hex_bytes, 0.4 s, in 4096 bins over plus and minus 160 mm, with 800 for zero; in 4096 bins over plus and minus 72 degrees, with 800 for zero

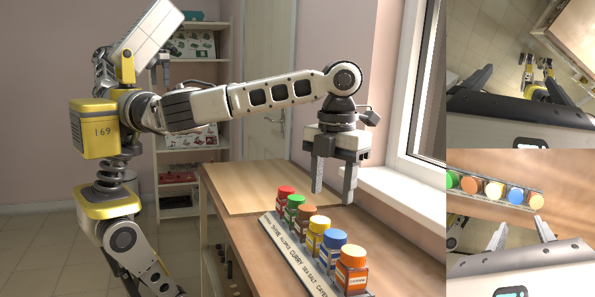R 202 240 595, 0 100 0, 63 0 -78, 56. L -266 92 1455, 0 100 0, 58 0 -82, 110. Base. Camera 452, 0 25 97, 100 0 0

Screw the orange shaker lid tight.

7D16BA6F18008017447E1800800800800800800000800800800
